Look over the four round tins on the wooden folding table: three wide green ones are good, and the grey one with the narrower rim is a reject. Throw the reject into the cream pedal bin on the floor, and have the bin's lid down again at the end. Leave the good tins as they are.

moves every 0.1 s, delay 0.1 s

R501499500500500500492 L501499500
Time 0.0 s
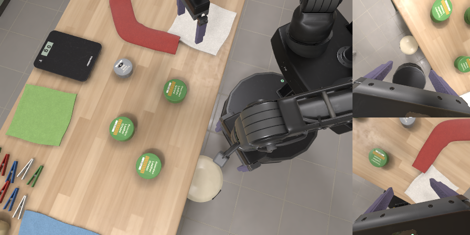C574 R509668375500600500455500589110e589583398 L536668276500600500455500589110e618593295

R493502498500501501500
R481507494499502503500
R468512489498504504500
R457515486498505506500
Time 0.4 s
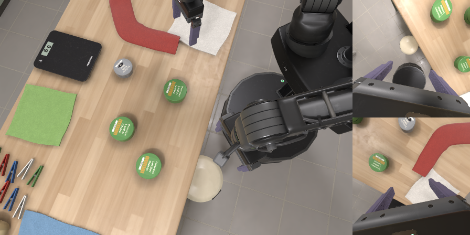C574 R503670374498600499457500590102e587584394 L536668276500600500455500589110e618593295

R452517485498506507500
R451517485497506507500
R451516485497505508500
R451516485497505508500
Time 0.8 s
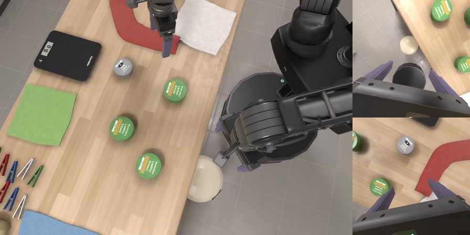C574 R482678367489599497465499594102e573593382 L536668276500600500455500589110e618593295

R451516484497506508500
R451517484497506507500
R457514486497505507500
R466511490498504506500
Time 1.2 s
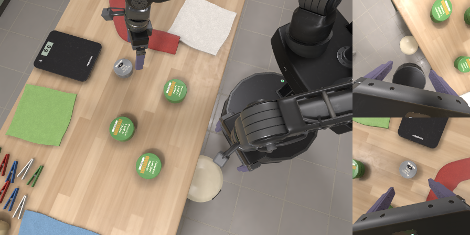C574 R460686360480598495473499596102e559608376 L536668276500600500455500589110e618593295

R479505493498503504500
R492501497
hold
hold
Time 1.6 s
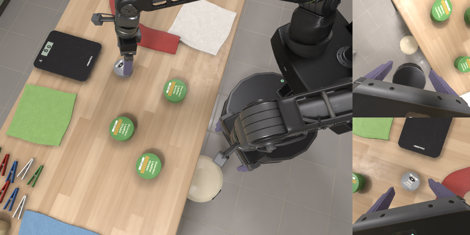C574 R452689358476597494476500597102e552617376 L536668276500600500455500589110e618593295

hold
hold
hold
R502498500
R502497500
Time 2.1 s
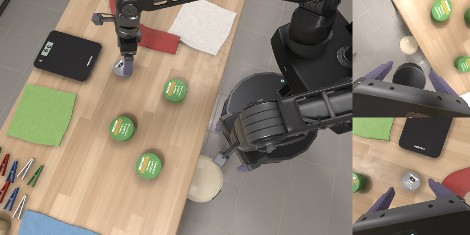C574 R452688358475597494476500597102e553617376 L536668276500600500455500589110e618593295

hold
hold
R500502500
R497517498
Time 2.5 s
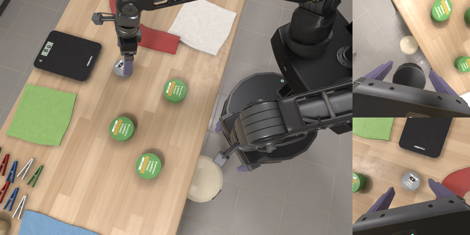C574 R452688358475597494476500597102e553616376 L536668276500600500455500589110e618593295

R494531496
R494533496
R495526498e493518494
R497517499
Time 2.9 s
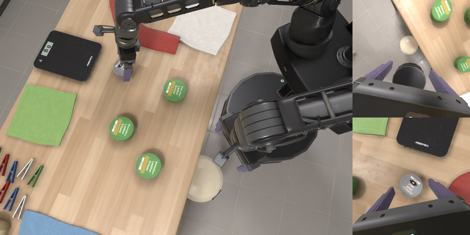C574 R449701357476597494476500597102e550623375 L536668276500600500455500589110e618593295

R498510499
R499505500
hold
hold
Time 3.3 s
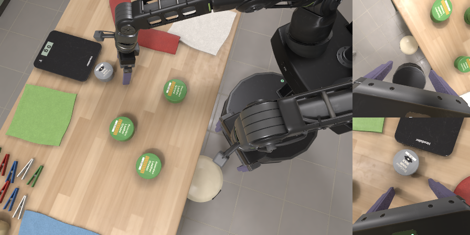C574 R448705356475597494476500597102e548627374 L536668276500600500455500589110e618593295

hold
hold
R501483500
R500470500500500501500
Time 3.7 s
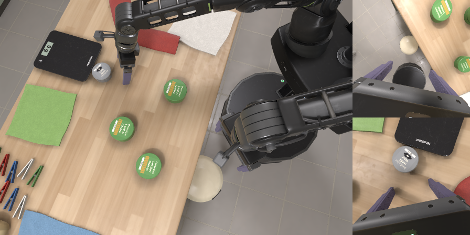C574 R448704356475597494476500597102e548627373 L536668276500600500455500589110e618593295

R495472498499500506500
R488480497498500511500
R483488496497500514500
R481495496496499516500
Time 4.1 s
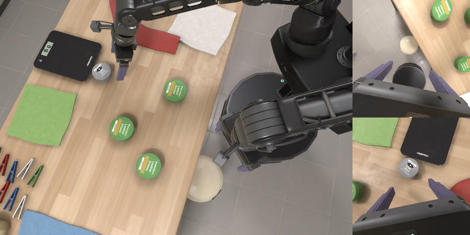C574 R444694355464593491476500597102e551621374 L536668276500600500455500589110e618593295

R480501496496499516500
R478506495496500514500
R478517494498500509500
R480525495
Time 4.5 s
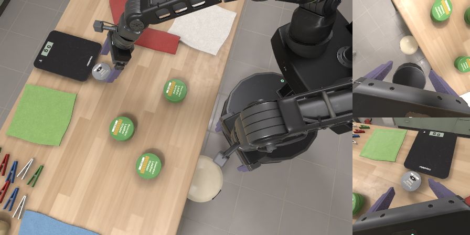C574 R434696353446583486476500597102e553617374 L536668276500600500455500589110e618593295

R486522496
R493513498
hold
R501500500
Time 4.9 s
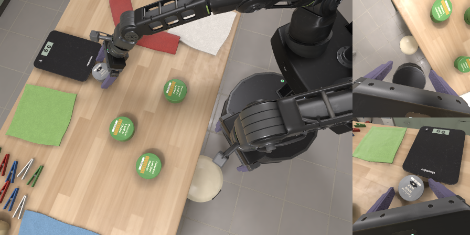C574 R428704352445582486476500597102e548627374 L536668276500600500455500589110e618593295

hold
R501500500
R501500500500500500460
R501500500499500500460
R501500500499500500460
hold
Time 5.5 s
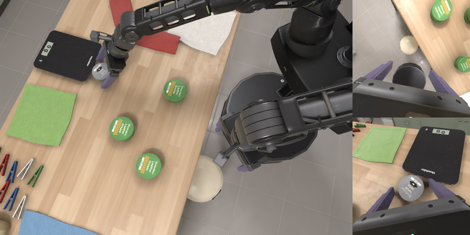C574 R428704352444582486476500597102e548627374 L536668276500600500455500589110e618593295

R501500499500500500460
R501498500500500500467
R502498500
hold
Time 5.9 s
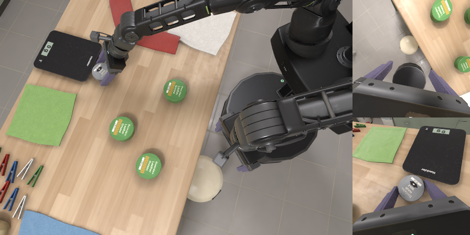C574 R428704352444582486476500597074e548628374 L536668276500600500455500589110e618593295

hold
hold
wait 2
R502485500 L503508499500503502489
R504470499500499500500 L505517498501507504500
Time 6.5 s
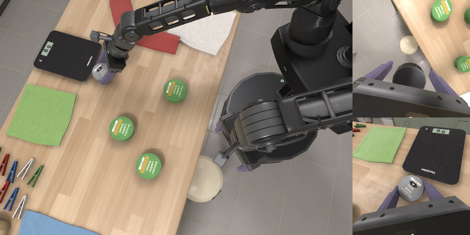C574 R428704352444582486476500597069e548627374 L536668276500600500455500589110e618593295

R513459494501497500500 L508523497501510505500
R523457490502495499500 L508527496501512506500
R530457487502494499500 L507530496501513507500
R535461485502493498500 L506531497501513507500
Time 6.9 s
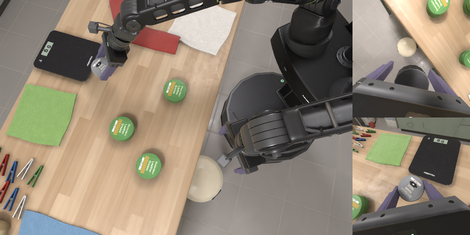C574 R433689349445582485471499596069e553617374 L538678275493600502468496595101e623591292

R541473482503492498500e528470496 L505532498501513506500
R546485480504490498500e530472495 L503533498501513506500
R549495479504489497500 L501533498501512507500
R550502479504489497500 L499534499501512507500
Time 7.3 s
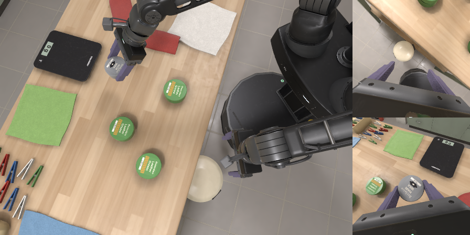C574 R451677341449584481459496591069e566602373 L540693274485599506489493599099e626591287

R550505478504489498500 L497536500501513507500
R550505478504489498500 L496537500501513507500
R551505478504489497500 L495537501501513507500
R551505478504488497500 L494538502501513507500
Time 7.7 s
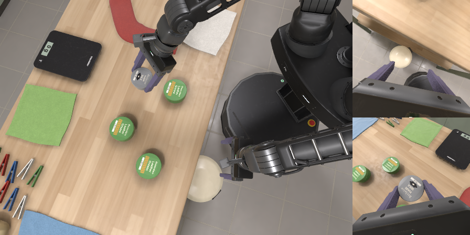C574 R472678332455587478444492583069e579592375 L538709274477597511509491599099e622595281

R551505478504488497500 L493539502501512507500
R550505478504489497500 L493539501501512507500
R550505479504489497500 L493538502501513507500
R550505479504489498500 L493538502501513507500
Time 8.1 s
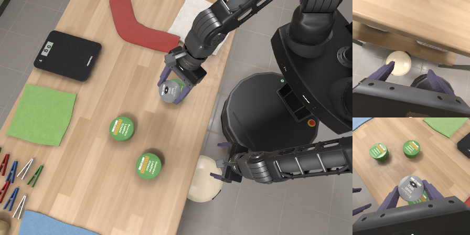C574 R495681322463590476430490571069e588587377 L535727274470594518530491595099e616605272

R550505479504489498500e519495498 L493538502501513507500
R551504479504489497500e518496497 L493539501501513507500
R550504479503489497500 L493539502501512507500
R550505479503488498500 L493538502501512507500
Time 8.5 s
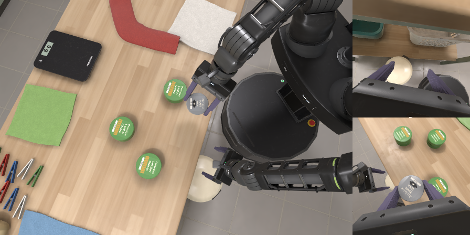C574 R517683312470592476419488557069e597584377 L532745275466590526549494587099e612621261

R550505479504488498500 L493538502501513506500
R550504479504489497500 L494538502501512506500
R550505480504489497500 L495532502501510506500
R549505481503489498500 L496524501501508505500
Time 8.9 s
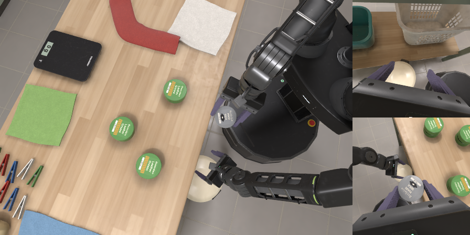C574 R539686302477594476410488541069e603583377 L529762276464587534566498575099e611641253

R541503483502491498500 L498513500
R531502488502493498500 L500503501500501501500
R517501494 L500499501
hold
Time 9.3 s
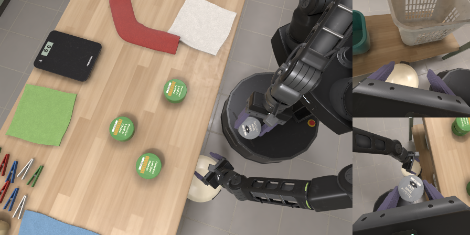C574 R557688294483596478405489528069e607584374 L527769276463585538571500570099e611650250

R501499501
R500499502500499500500
hold
hold
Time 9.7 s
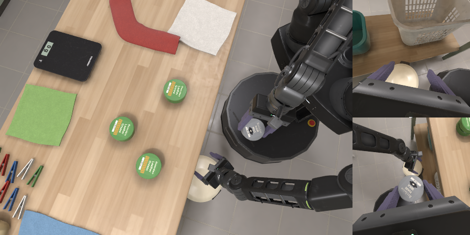C574 R558688294484596478404490526069e608584374 L527769276463585538571500570099e611650250

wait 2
L500498501
R500499502
hold
L501499501
hold
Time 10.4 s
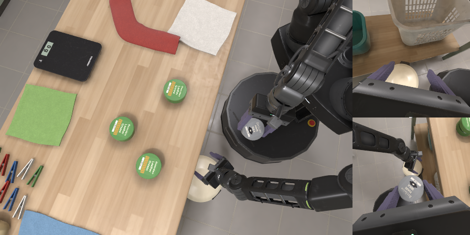C574 R558688294484596478404490526069e607584374 L527769276463585538571500570099e611650250

hold
R500500501 L500500501
R500504501e503505497 L500504501e497503502
R501509501e503511497 L501509501e498509502
R501513501e501516499 L501513501e500515500
R501517501e500519500 L500518501e500519500
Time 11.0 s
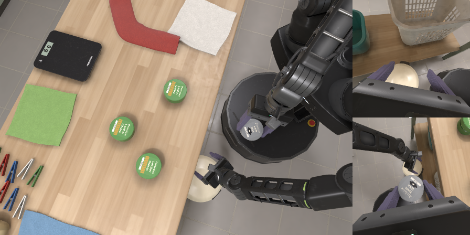C574 R558691294484596478404490526069e608586373 L527771276463585538571500570099e611652251

R501522501e499521498 L500522501e499523501
R501525501e499521497 L500524501e499525501
R501521501e499520498 L501522500e499523500
R501518501e499520500 L501519500e500520500
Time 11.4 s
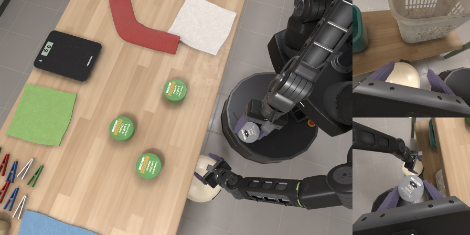C574 R558701294484596478404490526069e608595373 L527781276463585538571500570099e611661251

R500518501e499520500 L500518501e500520500
R500519502e500520499 L500519501e499521500
R500518501e500520499 L500519500e499520500
R501519501e499520499 L501519501e500520500
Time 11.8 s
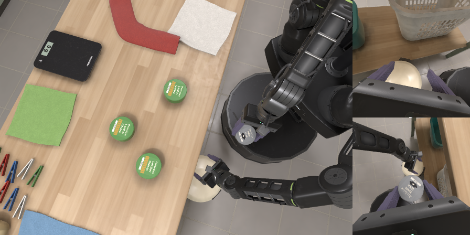C574 R558710294484596478404490526069e608604373 L527790276463585538571500570099e611671251

R501519501e499520500 L501518501e500519500
R501519501e500520500 L500519501e500520500
R500518501e500520500 L500518500e500520500
R500518501e500520500 L500518500e500520500
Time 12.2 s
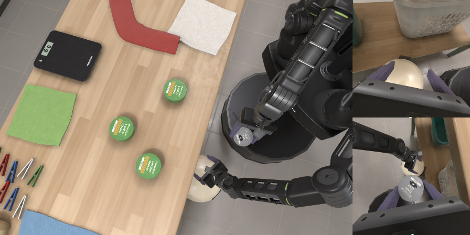C574 R558719294484596478404490526069e608612373 L527799276463585538571500570099e611679251

R501519501e500520500 L500519501e500520500
R501519501e500520500 L501520501e499521500
R500518501e499520500 L501519501e500520500
R500518501e499520500 L500518500e500520500
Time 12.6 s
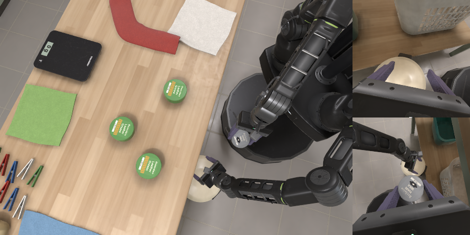C574 R558728294484596478404490526069e608622373 L528808276463585538571500570099e611688251

R501519501e500520500 L500518500e500520500
R501519501e500520500 L500518501e499520500
R500519501e500520500 L500519501e499520501
R500517501e500520500 L500518501e500519500
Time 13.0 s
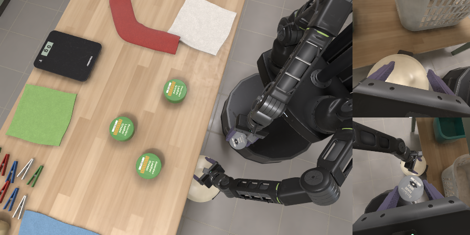C574 R558736294484596478404490526069e608630373 L527817276463585538571500570099e611697251

R500513501e500519502 L501514500e501516500
R501508501e500514502 L501508500e501510500
R501503501e500507500 L500503501e500505500
hold
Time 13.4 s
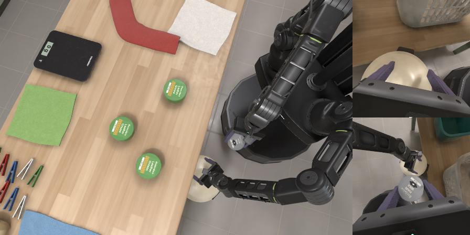C574 R558743294484596478404490526069e608638374 L528823276463585538571500570099e611704251

hold
R500500501
hold
L499500501
L488503505
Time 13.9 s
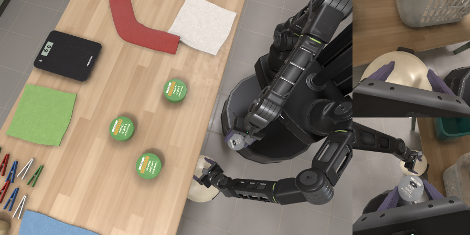C574 R558743294484596478404490526069e608639374 L527823276463585538571500570099e611704251

L474507511
L464515517499499500500
L460521519499498500500
L465527518
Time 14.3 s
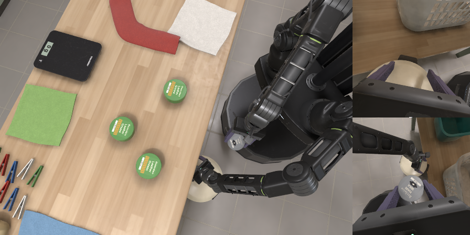C574 R558743294484596478404490526069e608639374 L515829282463585538571500570099e604711257

L475531515500499501468
L485526511
L492518508
L496509504
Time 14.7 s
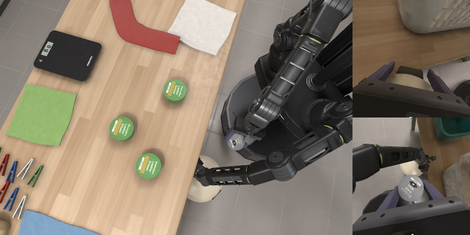C574 R558743294484596478404490526069e608639374 L505841287462585538570500571099e596728270

hold
hold
hold
hold
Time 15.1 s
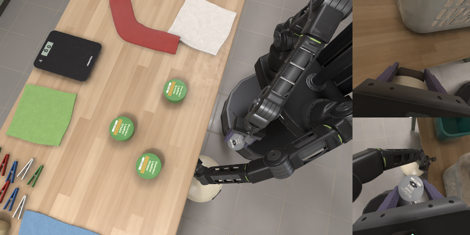C574 R558743294484596478404490526069e608639374 L504842288462584537570500571076e596731272

hold
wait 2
L500490501502500502500
L501479500504500504500
L502466499506500506500
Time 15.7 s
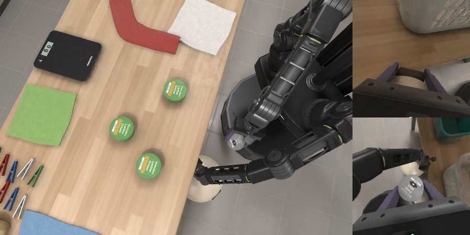C574 R558743294484596478404490526069e608639374 L504841288461584538570500571076e597730270

R500501501 L504457497509500508500
R499512501500499500500 L508451494510500510500
R497525501500497500500 L511449491511500510500
R495537501500496501500 L514451488512500510500
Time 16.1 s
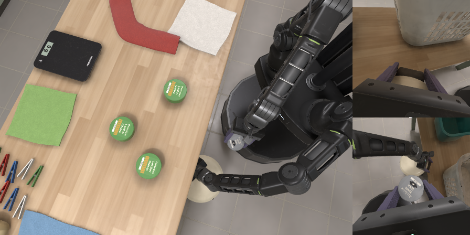C574 R558746294484596478404490526069e608639372 L506823286450573548570501571076e606721256

R494544501500495501500 L516452486512500511500
R493547501500495501500 L520454483512500510500
R493548502500495500500 L522457481511501510500
R494548502500495500500 L524460479512501510500
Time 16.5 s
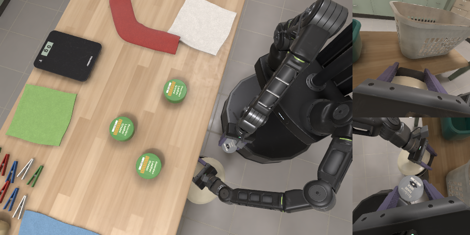C574 R555765294484596478402488519069e602644363 L513802279439554558570501572076e625719242

R493548500499494501500 L527463477512500510500
R492547497499495501500 L529466474512500510500
R491546494500496500500 L530470473511500510500
R489545490500496500500 L532474472511500511500
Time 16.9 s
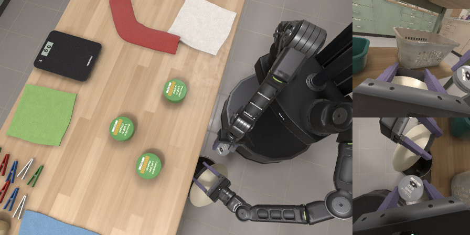C574 R551787293486596477401488511069e591654352 L524786268433533566570501571076e643722236

R487544486 L533477472511500511500
R486543482499498501500 L529483475510500509500
R485542480 L522488481508500507500
R485541480 L512493491
